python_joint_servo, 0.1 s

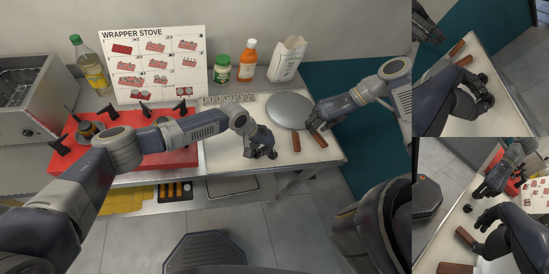R joints 72 66 -70 60 96 -103 -101, 426 -436 133, 0 0 -100, 2 100 0, 23, tips 15 28 124, 24 66 125, 6 66 125, -10 40 66, -21 39 60. L joints -15 60 -77 57 74 -50 -28, 406 -237 52, 0 0 -100, 2 100 1, 13, tips 15 -32 125, 24 -61 126, 6 -59 125, -10 -40 60, -21 -40 55. Torso joints 718. Base. Head -7 57. Camera 103 -12 665, 53 -6 -84, -12 -99 0
right.servo_j([1.262, 1.161, -1.230, 1.052, 1.680, -1.791, -1.758])
right.gripper.move(0.023)
right.move_thumb(0.015, 0.028, 0.124)
right.move_index(0.024, 0.066, 0.125)
right.move_middle(0.006, 0.066, 0.125)
right.move_ring(-0.010, 0.040, 0.066)
right.move_little(-0.021, 0.039, 0.060)
left.servo_j([-0.253, 1.043, -1.347, 1.000, 1.290, -0.868, -0.480])
left.gripper.move(0.013)
left.move_thumb(0.015, -0.032, 0.125)
left.move_index(0.024, -0.061, 0.126)
left.move_middle(0.006, -0.059, 0.125)
left.move_ring(-0.010, -0.040, 0.060)
left.move_little(-0.021, -0.040, 0.055)
torso.move(0.718)
base.move(0.000, 0.000, 0.000)
head.move(-0.121, 1.000)

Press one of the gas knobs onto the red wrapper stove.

right.servo_j([1.262, 1.160, -1.231, 1.052, 1.679, -1.790, -1.759])
right.gripper.move(0.024)
right.move_middle(0.006, 0.067, 0.125)
left.servo_j([-0.246, 1.064, -1.344, 1.024, 1.292, -0.892, -0.458])
left.gripper.move(0.000)
left.move_thumb(0.016, -0.045, 0.121)
left.move_index(0.023, -0.055, 0.124)
left.move_middle(0.006, -0.056, 0.124)
left.move_ring(-0.010, -0.040, 0.058)
left.move_little(-0.021, -0.040, 0.053)
